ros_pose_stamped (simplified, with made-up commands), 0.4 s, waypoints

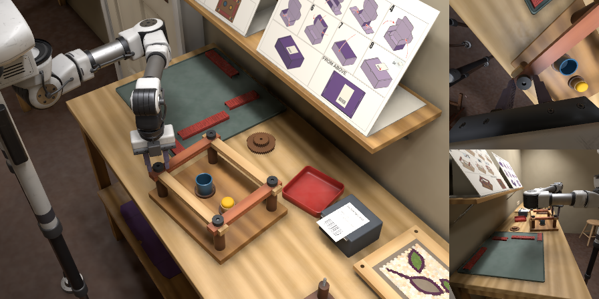R 426 -293 944, 0 -1 -100, 93 -38 0, 37. Base. Camera 49 -1279 2018, 37 61 -70, 83 -55 -4
pose: {position: {x: 0.4258, y: -0.2927, z: 0.9437}, orientation: {x: 0.829, y: 0.559, z: -0.002, w: 0.002}}
gripper: {position: 0.0368}
base: {forward: 0.0000, left: 0.0000, turn_left: 0.000}

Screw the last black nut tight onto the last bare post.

pose: {position: {x: 0.4256, y: -0.2927, z: 0.9435}, orientation: {x: 0.544, y: 0.839, z: 0.000, w: 0.003}}
base: {forward: -0.0002, left: 0.0000, turn_left: 0.000}
